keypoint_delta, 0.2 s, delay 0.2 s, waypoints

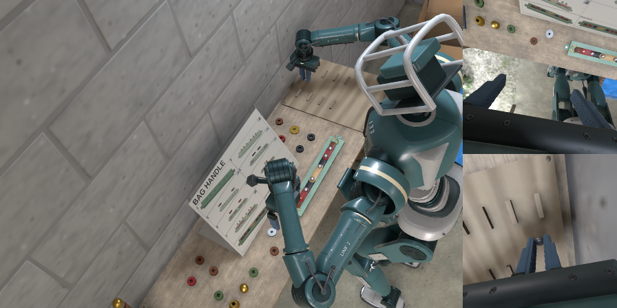R 39 1440 1345, -2 100 0, -84 -1 54, 14. L -69 1200 620, 0 100 0, 54 0 84, 110. Base. Camera 1493, -16 81 56, 98 19 0

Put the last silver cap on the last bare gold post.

R489496412492499506515500491 L500500501 B499500500
